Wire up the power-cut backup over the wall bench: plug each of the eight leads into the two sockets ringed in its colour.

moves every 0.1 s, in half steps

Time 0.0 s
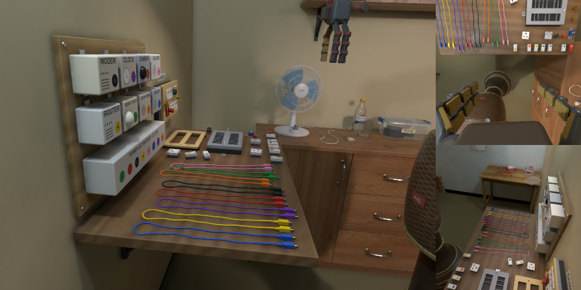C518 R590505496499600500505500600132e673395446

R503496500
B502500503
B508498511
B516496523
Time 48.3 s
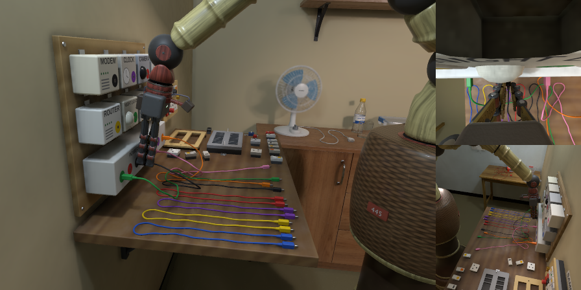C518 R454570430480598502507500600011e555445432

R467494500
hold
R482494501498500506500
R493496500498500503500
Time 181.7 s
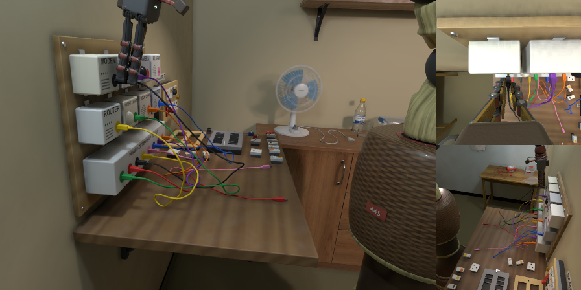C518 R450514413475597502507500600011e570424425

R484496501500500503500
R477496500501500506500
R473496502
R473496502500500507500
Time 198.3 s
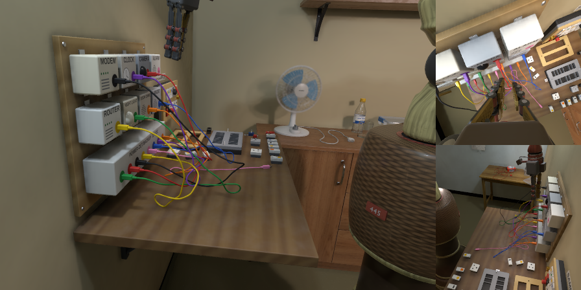C518 R469502468482598509549501587018e582414446

R571510508501584498500
R573520510501584498500
R573526512500584500500
R576536515500582500500
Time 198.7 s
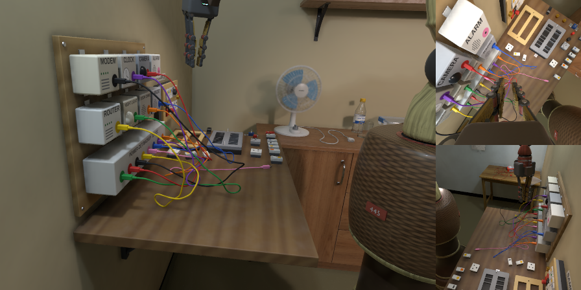C518 R484507471491598517590501544018e589409444

R577542518500580500500
R578550519501580498500
R577556520501578498500
R576564522500576500500
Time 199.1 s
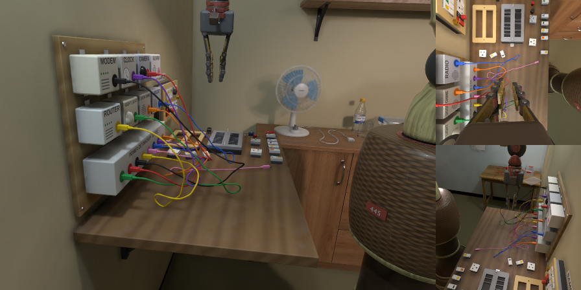C518 R499519475502598519599500489018e593409444

R576568525500574500500
R577574528500572500500
R577578528500568500500
R574584528500564500500
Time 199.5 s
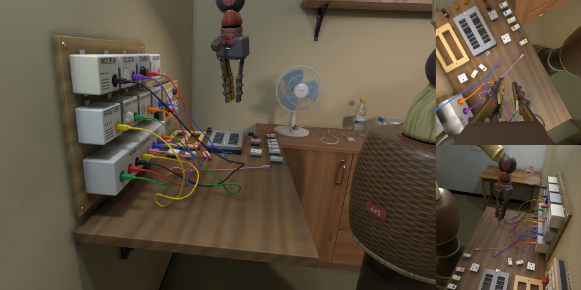C518 R514535481511598515582500442018e593410448

R573588530500562500500
R570592530500558500500
R569594532500554500500
R566598532500550500500
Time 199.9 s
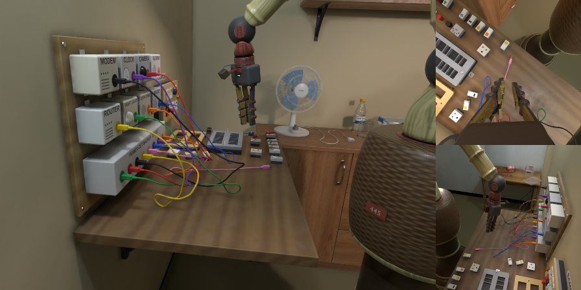C518 R528555488517598509551499414018e590415455

R563600532502546501500
R560600530502538501500
R555596526502532501500
R546584519502522501500
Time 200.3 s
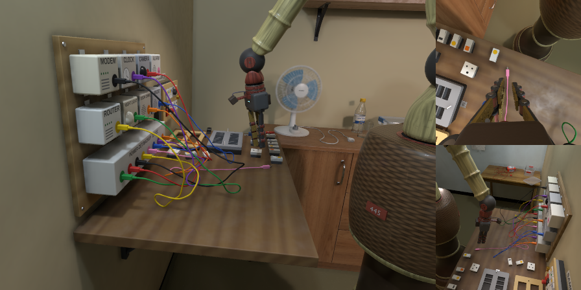C518 R540577494518598505526499404018e585424463

R536570512500512500500
R525548506500504500500
R516532502502502501500
R509514502
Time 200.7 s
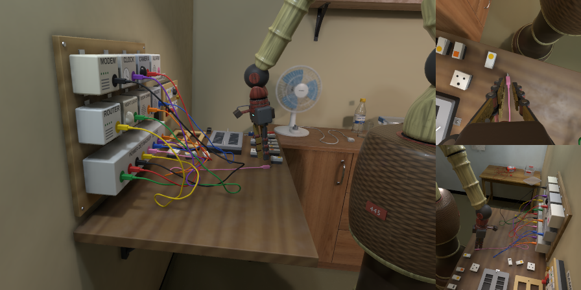C518 R544587496518598504523500403018e582430468

hold
hold
hold
hold
R498500499500498500500
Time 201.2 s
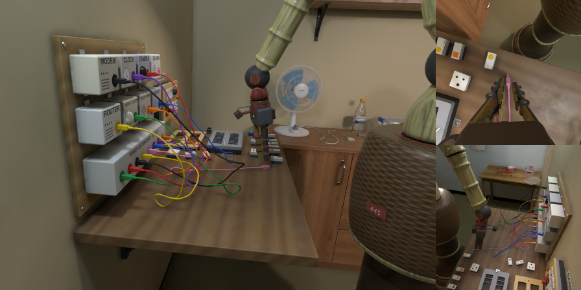C518 R544587496518598504523500403018e582431468

R494506498
R494514498501496498500
R496520499
R500524500
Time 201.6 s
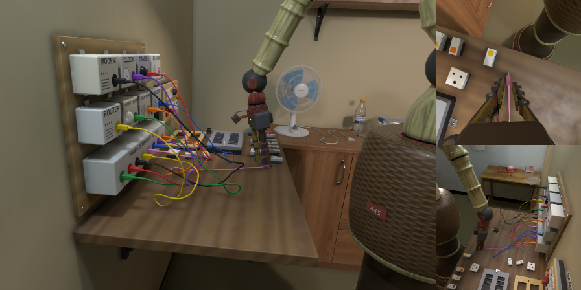C518 R542591496519598505525500403018e579434468

R503526500
R503520500
R504514498
R503506500
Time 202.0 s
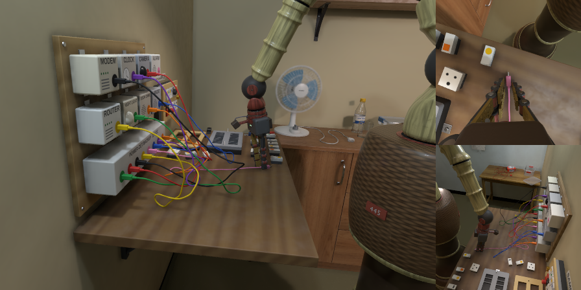C518 R542595496519598505525500403018e577437469

hold
R503500500499500502482
hold
Re484502505
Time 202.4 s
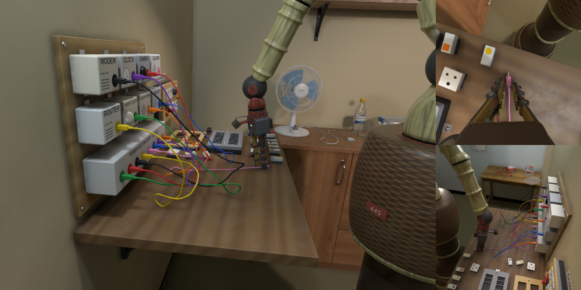C518 R542596496518598505525500403015e577437470

hold
hold
hold
hold
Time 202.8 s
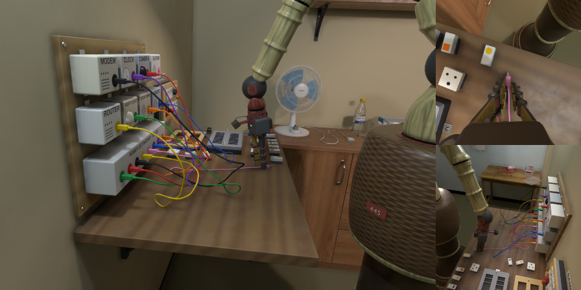C518 R542596496518598505525500403011e576437470

hold
hold
hold
R502480497
R502458497
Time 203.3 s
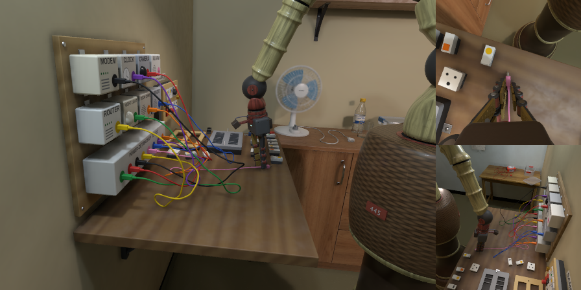C518 R542595496519598505525500403011e577436470

R498426499
R494404501
R484380501501498498500
R476368499500492497500
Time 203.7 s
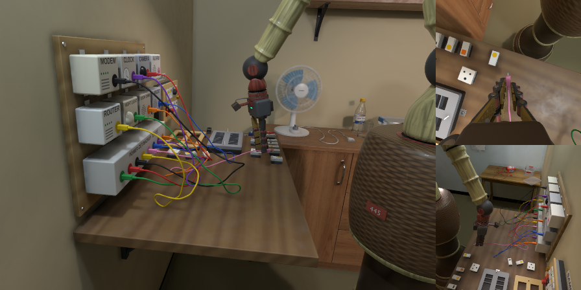C518 R541580496518598505525500403011e585425465

R464362501500480497500
R457366500498464499500
R450374500498448499500
R448384499500434500500
